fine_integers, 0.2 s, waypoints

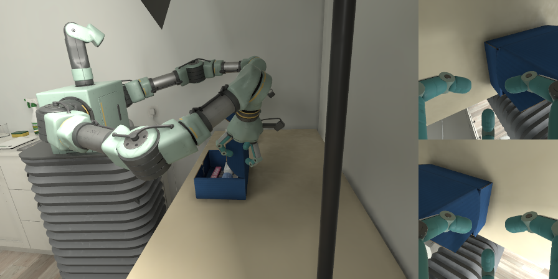R 561 -193 977, -12 41 -90, -45 -84 -32, 47, tips 0 -31 132, 28 16 133, -28 16 132. L 604 226 977, -21 -37 -90, 28 -91 31, 47, tips 0 32 133, 27 -16 133, -27 -16 133. Base. Camera 550 -901 1273, -10 94 -32, 99 8 -9
56139,-19295,97734,-26735,6002,3049,4718,0,-3111,13249,2766,1575,13297,-2776,1560,13234,60351,22606,97747,27396,3391,-3664,4733,0,3170,13321,2744,-1587,13284,-2728,-1592,13301,0,0,0

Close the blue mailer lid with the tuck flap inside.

57658,-16783,97897,-27154,5134,2912,4621,0,-3131,13290,2718,1579,13245,-2733,1565,13238,61648,19679,97975,27715,2321,-3500,4650,0,3134,13321,2676,-1579,13285,-2750,-1583,13314,-1,-13,7
